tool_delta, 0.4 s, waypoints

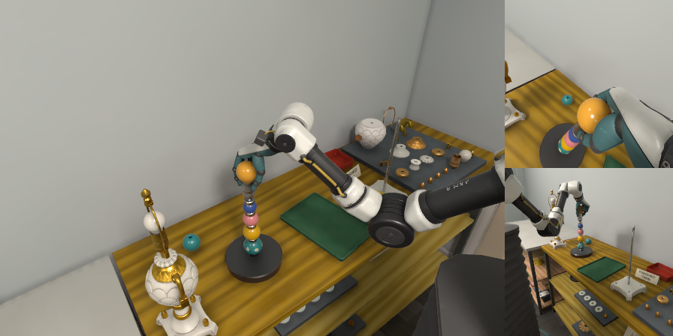R -42 548 705, -16 97 -20, -77 0 64, 25, tips 17 26 124, 23 66 124, 6 66 124, -10 41 58, -21 40 53. Base. Camera 855, -3 58 82, 100 6 0

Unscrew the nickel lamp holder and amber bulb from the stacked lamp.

R500501499523500410485t500521494i499492498m500492497r499501498l500501499 B500500500
